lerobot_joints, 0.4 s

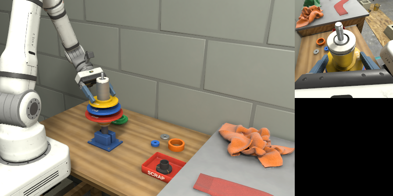R joints -18 17 132 -47 71 -29, 387 -55 211, -14 -78 -62, -98 18 0, 90. Torso joints 402. Camera -396 -773 643, 77 50 -38, 55 -83 2
{"j1.pos": -18.2, "j2.pos": 16.8, "j3.pos": 131.6, "j4.pos": -47.0, "j5.pos": 71.0, "j6.pos": -28.9, "grip.pos": 82, "t1.pos": 402.2}

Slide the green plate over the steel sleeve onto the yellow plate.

{"j1.pos": -25.3, "j2.pos": 17.5, "j3.pos": 125.5, "j4.pos": -40.9, "j5.pos": 77.7, "j6.pos": -29.9, "grip.pos": 82, "t1.pos": 402.2}
